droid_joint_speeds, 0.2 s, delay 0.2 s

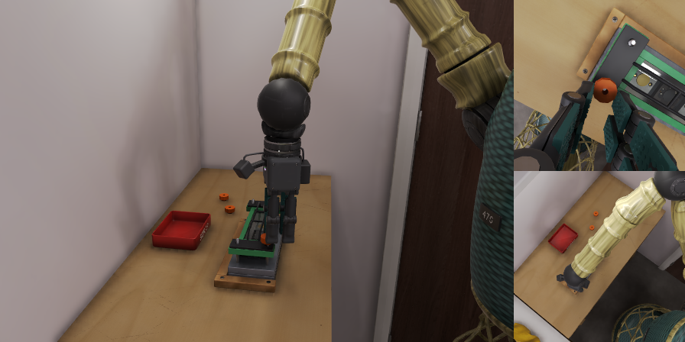R joints 147 18 33 128 -51 -42 62, 550 -70 988, 1 1 -100, 4 -100 -1, 24. Torso joints 609. Camera 631 663 1364, -5 -94 -34, -100 5 1

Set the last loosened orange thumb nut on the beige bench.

[0.00, -0.01, 0.01, 0.00, 0.01, 0.00, 0.01, 0.81, 0.000]
